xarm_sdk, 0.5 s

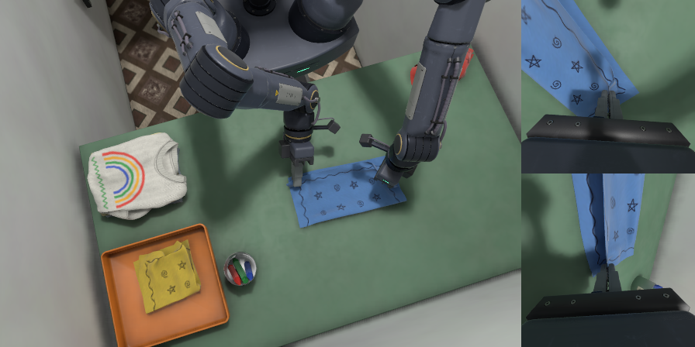R 458 -46 28, 68 -19 -70, 72 1 70, 2. L 502 174 28, 0 0 -100, -68 74 0, 2. Base. Camera 653 -196 984, -24 7 -97, 29 96 0
right.set_servo_cartesian([458.4, -45.8, 27.9, 135.3, 8.1, 82.6])
right.set_gripper_position(14)
left.set_servo_cartesian([501.6, 173.7, 28.3, 179.8, -0.1, -137.5])
left.set_gripper_position(16)
base.move(0.0, 0.0, 0.0)

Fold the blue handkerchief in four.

right.set_servo_cartesian([457.6, -46.3, 20.4, 135.3, 8.1, 82.6])
right.set_gripper_position(22)
left.set_servo_cartesian([503.1, 172.1, 13.6, 179.7, -0.1, -137.5])
left.set_gripper_position(24)
